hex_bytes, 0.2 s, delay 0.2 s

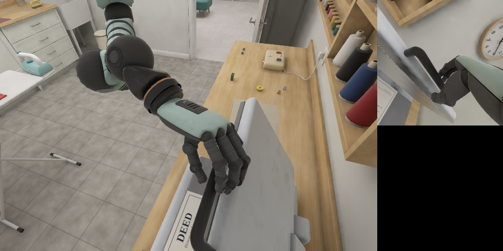R 34 281 155, 14 80 -58, 87 -38 -32, 36, tips 15 21 124, 23 73 126, 5 72 125, -13 73 122, -33 73 109. Base. Camera 1592, -3 72 69, 100 4 0

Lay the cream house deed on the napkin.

7917D973F8007CF7E87A48007AE80080D84E8008008518007F38428007E5852800800800800
